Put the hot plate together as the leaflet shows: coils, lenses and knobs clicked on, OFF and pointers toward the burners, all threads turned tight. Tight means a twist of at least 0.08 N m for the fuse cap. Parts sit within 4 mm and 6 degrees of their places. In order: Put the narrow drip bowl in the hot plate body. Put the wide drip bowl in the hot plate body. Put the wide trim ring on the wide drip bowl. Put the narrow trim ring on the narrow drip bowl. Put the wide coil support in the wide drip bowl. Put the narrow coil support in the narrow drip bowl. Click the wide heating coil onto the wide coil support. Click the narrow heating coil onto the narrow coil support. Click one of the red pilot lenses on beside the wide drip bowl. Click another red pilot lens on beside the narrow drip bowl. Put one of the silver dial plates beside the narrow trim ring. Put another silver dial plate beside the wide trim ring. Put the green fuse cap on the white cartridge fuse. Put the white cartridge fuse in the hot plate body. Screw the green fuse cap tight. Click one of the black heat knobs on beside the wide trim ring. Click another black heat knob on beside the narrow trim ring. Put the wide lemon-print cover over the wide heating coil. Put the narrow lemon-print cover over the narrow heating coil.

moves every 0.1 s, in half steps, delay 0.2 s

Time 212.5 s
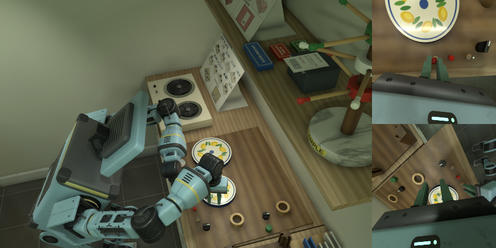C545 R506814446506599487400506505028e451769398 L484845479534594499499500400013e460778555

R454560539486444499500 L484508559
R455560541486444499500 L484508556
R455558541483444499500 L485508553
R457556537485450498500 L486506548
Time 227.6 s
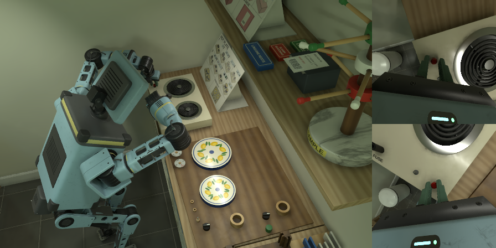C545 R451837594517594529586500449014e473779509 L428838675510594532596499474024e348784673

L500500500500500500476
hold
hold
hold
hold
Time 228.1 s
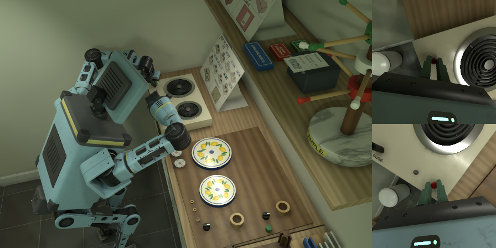C545 R451837594517594529586500449014e473779509 L428838675510594532596499474013e348784673

hold
L500498500
L500496500
L502494499
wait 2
R500498500502500499510 L500496500500500500511
L500498500
R500500500 L500500500
R499502498 L500500500
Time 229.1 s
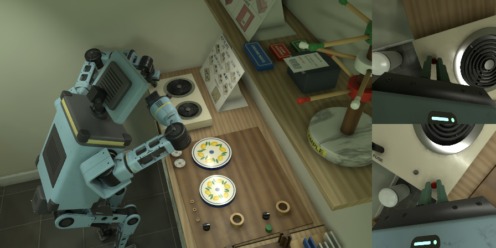C545 R451837594517594529586500449021e473778509 L428837675510594532596499474024e348784673

R500494500 L500482500
R500484500 L500464493
R499480498 L507464461494496501500e516478493
R501480497 L516476425487492501500e535476488
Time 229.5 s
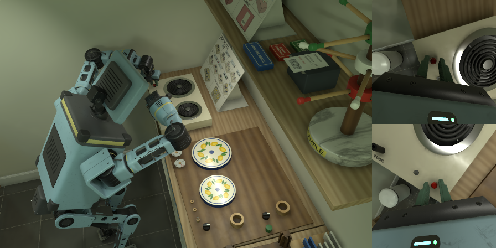C545 R451836594518594530586500449024e473778508 L428835675509594532597499474024e349783673

R503478493 L525490397482490501500e547478486
R505480485 L528500383480488502500e557482482
R509488472500502500500 L528502379478486502500e560486480
R513498460498504501500 L527502377478486502500e563488477
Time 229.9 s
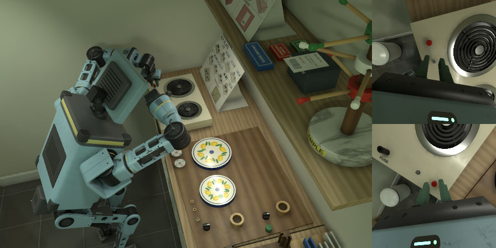C545 R451831593517594530586500449024e473776506 L432831658507597523598498480024e358778670

R515502454498506501500 L527500377478486502500
R514506450 L530502378478486502500
R516506449500504500500 L530500378478486502500
R516508449500504500500 L528500379478488502500e561494466
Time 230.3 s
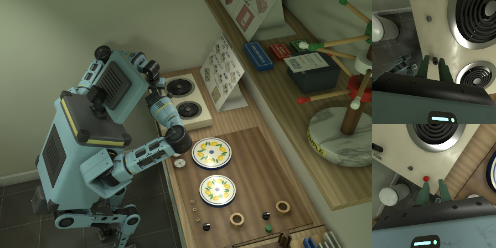C545 R454831584518594528585500447024e475776498 L438831632504600508600497491024e372776664

R516508449498504501500 L528502379478488502500e559494462
R514506450498504501500e504496449 L530500378477486500500
R515504454498504501500e503498454 L530500378477486500500
R513502460500504500500 L528500379478486502500
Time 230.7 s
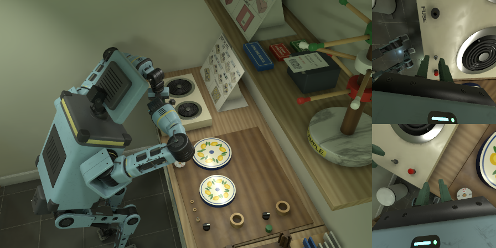C545 R457832573518594528583500444024e477776486 L444831605502600492600498501024e385775656

R510506466 L527506381478486502500
R509504472500502500500 L529508388479486501500
R507502480498502501500 L524514411483490499500
R505500485 L516518437487494498500
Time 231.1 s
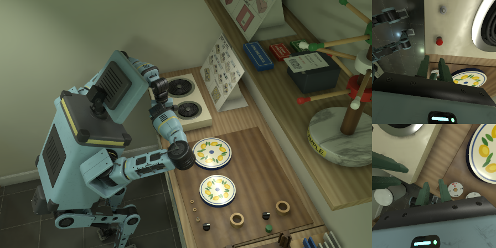C545 R459833565519594527582500443024e477777478 L450831580503597477599500512024e397777646

L506516466
R502496503 L500510484499500498500
hold
hold
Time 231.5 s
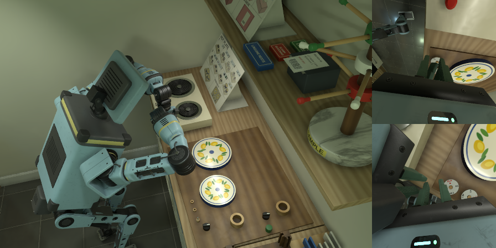C545 R460834561519594528582501443024e478779475 L454833569505595468599501517024e400780644

R508502479497506502540 L509516476507500500540
R518508448496508500500 L519526454509500499500
R529516415497510502500e489512418 L530534433
R533518399497512502500 L537538425509500499500
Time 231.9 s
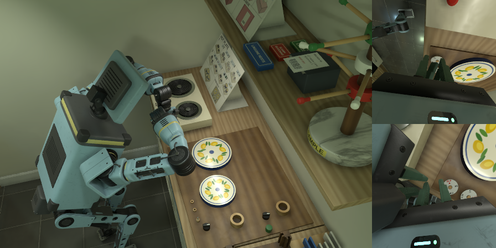C545 R461835558519594527581500441036e477780469 L455834566505594467599501517041e404780640

R533522399495514503500 L534538431508500498500
R528528411495512503500 L528536446
R518536440 L518536471503500498500
R509542472 L507536489
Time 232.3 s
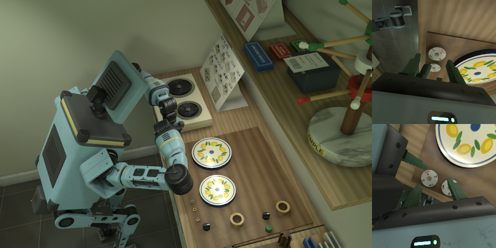C545 R467840537520595524576500435064e473786448 L462842551505596471599500517064e413783625

R504528491 L503524498
hold
hold
hold
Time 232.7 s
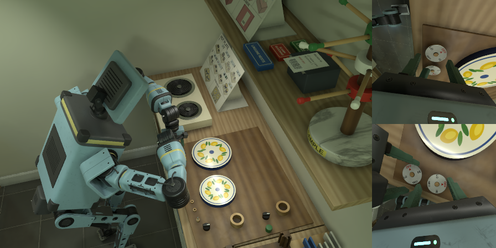C545 R469846531520595523575500434064e471790444 L464848548505596472599499517064e414786623

hold
R502514496e498500497 L501508502496502500500
R503526493501498497500 L503516501494502501500
R501528495 L503520501496500500500
R501524497 L502516499
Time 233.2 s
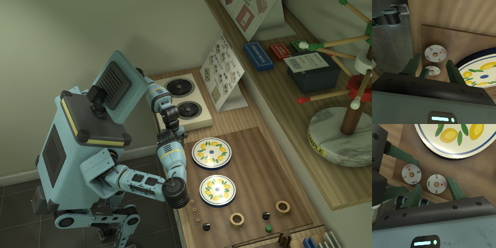C545 R469848531520595522575500434064e471790443 L464849548505595470599500516064e414788624

R502514499 L500510500
L500504500
hold
hold
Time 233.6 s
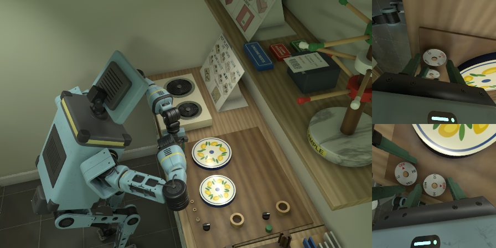C545 R470852530521595523576499435064e471792443 L464852548505595469599500517064e415789624

R500500500500500500460 L500500500500500500460
R500500500500500500460 L500500500500500500460
R500500500500500500460 L500500500500500500460
R500500500500500500490
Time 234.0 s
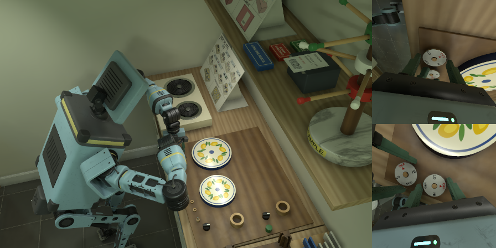C545 R470852530521595523576499435053e471792443 L464852548505595469599500517064e415789624

R500500500500500500490
R500500500500500500490
L500500500500500500460
L500500500500500500490
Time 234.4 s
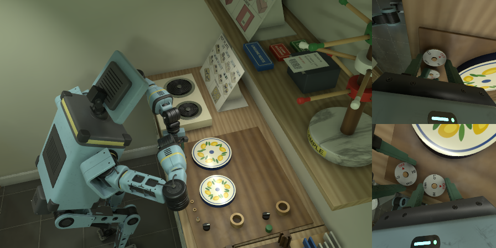C545 R470852530521595523576499435053e471792443 L464852548505595469599500517053e415789624

L500500500500500500490
L500500500500500500490
R500498500 L500496500
R500484500 L499474503
R499464503500498500500 L499446505500502500500
R496446509500490500500 L493418516500508500500
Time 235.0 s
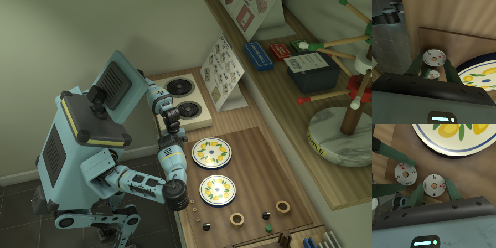C545 R470851530521595523576499435053e471791443 L464850548505595469599500517053e414788624

R493436520500482500500e500468512 L490402529500514500500
R487428533500474500500e503458524 L483402554500520500500
R485428546500468500500 L477416574500522500500
R481442562500462500500 L471446596500520500500
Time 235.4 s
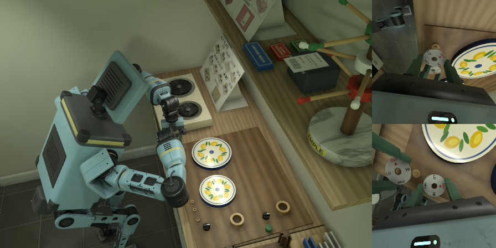C545 R468837534518595526583499444053e471785445 L462831555503595469600499507053e410780629

R476460577500460500500 L468474610499520503500
R471480585500462500500 L467492617499520503500
R473492588500464500500e517482588 L467498617500518500500
R473498588500464500500 L465500616500518500500
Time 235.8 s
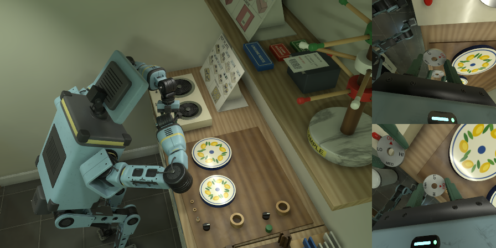C545 R464828550510595529595499470053e475779459 L456823577498595469600500492053e400780644

R473498588500466500500 L466500618501518502500e440508556
R472500589500466500500 L466500618501518502500
R473500588502466499500 L466500618502518499500
R472500586503466501500 L466500618500518500500
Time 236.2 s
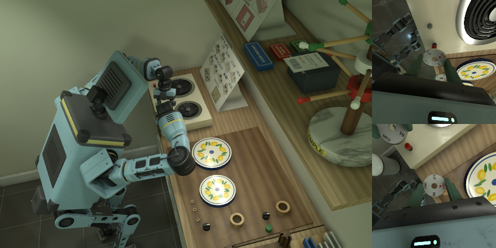C545 R458828569502595530600499496053e478778479 L448823603493595469598500479053e387782658

R472500586501468502500e493504586 L466500618500518500500
R472500586500468500500e487502587 L467500617500520500500
R472502586502466499500e482506587 L466500618502520499500
R473502584502466499500e479516587 L465504616503520501500
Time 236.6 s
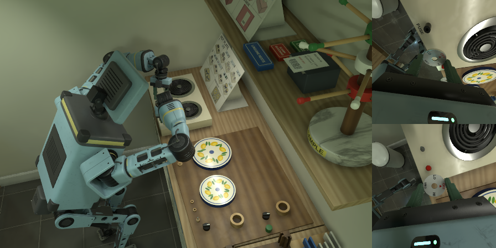C545 R453828588494595530598499521053e476779498 L441823628490595470594499465053e375786666

R475500580502468499500e475512580 L466506615501520502500
R479506566500474500500e475512568 L471522603500518500500
R486512550500480500500 L475534587500514500500
R491524528 L483544554502508499500
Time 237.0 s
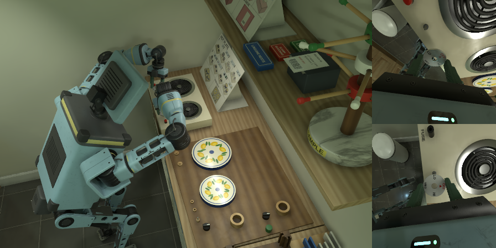C545 R448828605488595528590499543053e471782515 L433825652485595472588500452053e367788670

R497530511502496499500 L495546524
R501520502 L500530504
R500506500 L500510500
hold
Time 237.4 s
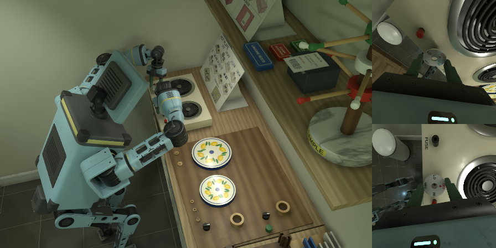C545 R447833609487595528588499548053e470785519 L431834660484595473586500449053e364792671

hold
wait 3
R500510500 L501510497
R501520497 L501518497
R501522497 L500520500
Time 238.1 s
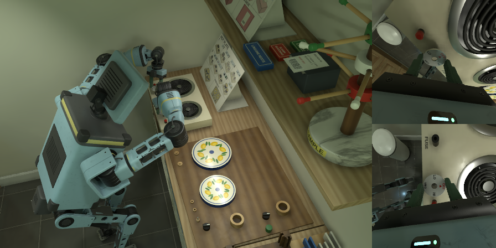C545 R446833609487595528588498548053e470786519 L431834660485595473586500449053e364792671

R502516499 L500516500
R500514500 L500514500
R500514500 L500514500
R500514500 L500514500
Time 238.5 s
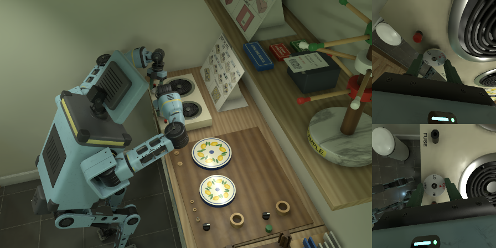C545 R447837608487595528588498548053e471788519 L431838660484595473586500449053e364794671

R500512500 L500514500
R500508500
hold
hold
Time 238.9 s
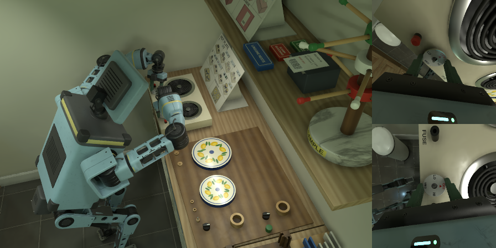C545 R447839608487595528588498547053e471789519 L431840659485595473586500449053e364795671

R500506500 L501504502
R501504502
R499504503497500499500 L499502503
L498502504
R496502500 L497502502
L496502498
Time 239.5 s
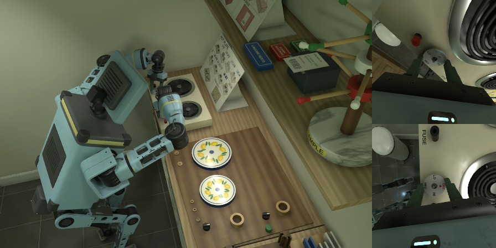C545 R447840608487595527588499547053e471789519 L431840660485595473586500449053e364795672

R500498496 L500502496
R501500495 L502502496
R503500498 L503500498
R504500500 L504500500
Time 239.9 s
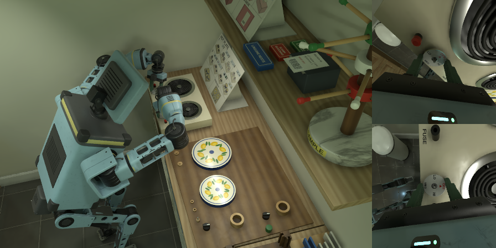C545 R446840608487595528588498547053e471788519 L431840659484595473586500449053e363795672

R504500502 L504500502
R502500503 L502500503
R500500504 L500500504
R498500504 L499500503
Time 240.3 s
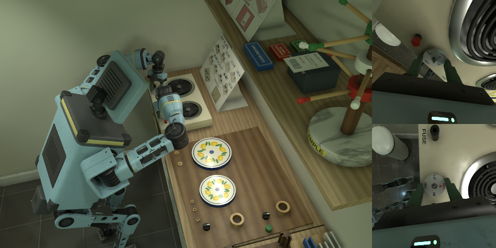C545 R447840608487595527588499548053e471789519 L431840660484595473586500449053e364795671

R498500501
R501500497 L502500499
R501502497
R500504500 L502502499
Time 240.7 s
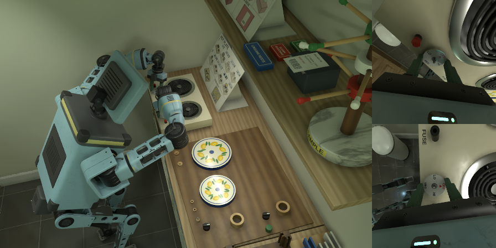C545 R447840608487595527588499547053e471789519 L431840660484595473586500449053e364795672

R500504500
L500502500
hold
hold
R500502500500500500511 L500500500500500500511
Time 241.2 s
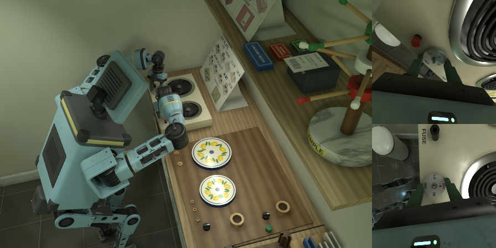C545 R447840608487595527588499547053e471789519 L431840660484595473586500449053e364795672

R500500500
hold
R500498500 L500496500
R500486500 L501476497
R502470499 L502454487500502500500
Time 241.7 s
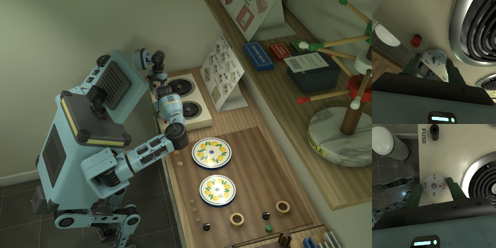C545 R447840608487595527588499547064e471789519 L431840660484595473586500449064e364795672

R509458488 L502450457505516497500
R523456472497498499500e505486488 L505458422511532491500e512470493
R540464453e514478461 L509474397511546484500
R553476441496496498500 L511488389508552479500
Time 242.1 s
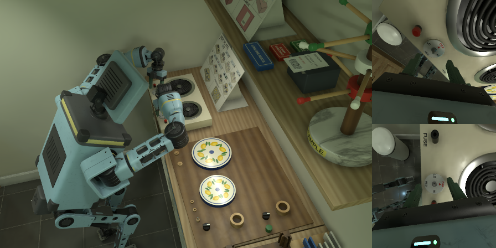C545 R448833607487595527588499548064e471786517 L431832654484596477582500443064e365790670

R558488433495496496500 L512498383506552478500
R558496433493494497500 L512500379506550478500
R560500432495494499500 L511502377506550478500e543490479
R560500432496496498500 L511502377504548479500e547484474
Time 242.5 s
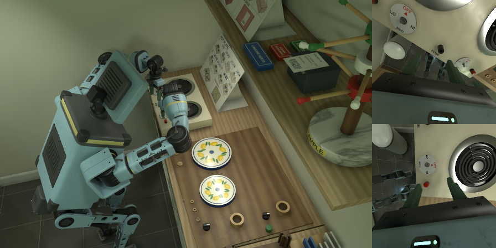C545 R459829594488596524587498550064e476783504 L434829629493599488554494416064e371788668

R559500430495496496500 L512500376504548479500
R560500432493496497500 L512500376506548478500
R560502432493496497500 L512500376506550478500
R560502432496496498500 L512500376506550478500
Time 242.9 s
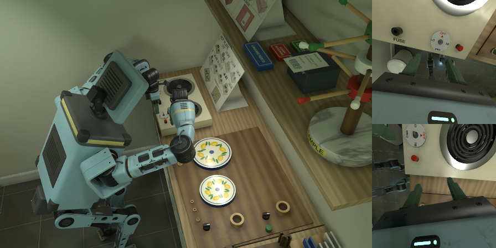C545 R471829579489597520585499553064e479785491 L436829603505600493519492402064e384785661

R557506431495494496500e503504447 L511500375506550478500
R558514433493494497500e501502451 L512504376505550476500e565490433
R551524442493496497500 L512514383501548478500e558494433
R543534451496498498500 L511526393500544481500
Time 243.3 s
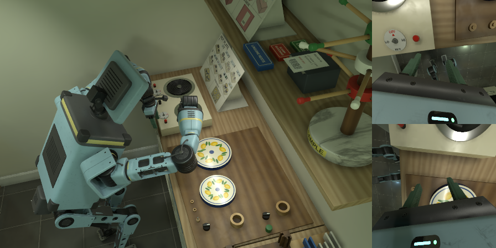C545 R484830564490598516582499557064e480786479 L439830576519598493481496402064e399783647

R528536465496498498500 L507538419498536485500
R520528479 L504540449496528489500
R509514492499498498500 L503526477496516493500
R502506499
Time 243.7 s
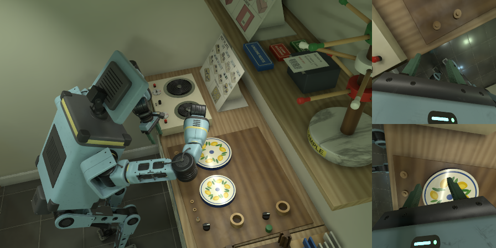C545 R492836554491599513581499558064e480789473 L441836555528595485452501412064e407787637

L500500500
hold
R500500500
B500498500
B500496500
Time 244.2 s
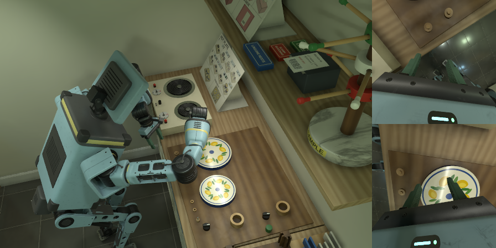C545 R492838554492599513581499559064e480790473 L441838554530594483448501415064e407788637

B500493500
B499489500
B499486500
B499484500
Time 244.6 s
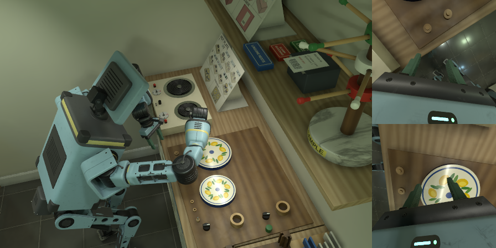C545 R493838552492599513581499559064e481790470 L442838552530594483448501415064e409788635

B499481500
B499478500
B499476500
B499474500
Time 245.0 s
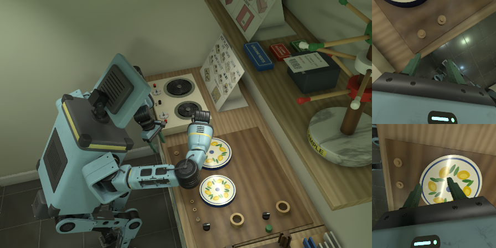C545 R496838545492599513581499559064e484790463 L445838545530594483448501415064e412788627

B499471500
B499469500
B499467499
B498466499
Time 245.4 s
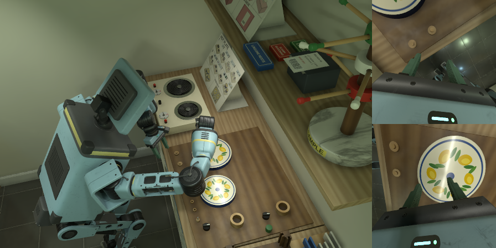C545 R501838535492599513581499559064e490790452 L450838534530594483448501415064e417788616

B498465500
B498463500
B499462500
B499461500
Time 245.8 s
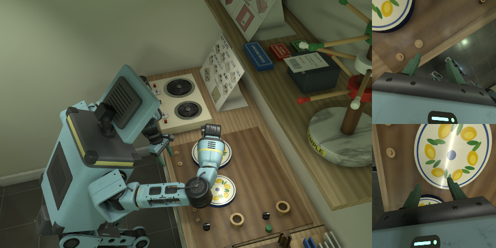C545 R508838521492599513581499559064e496790438 L457838521530594483448501415064e424788602

B498460500
B498460500
B498460500
B498460500
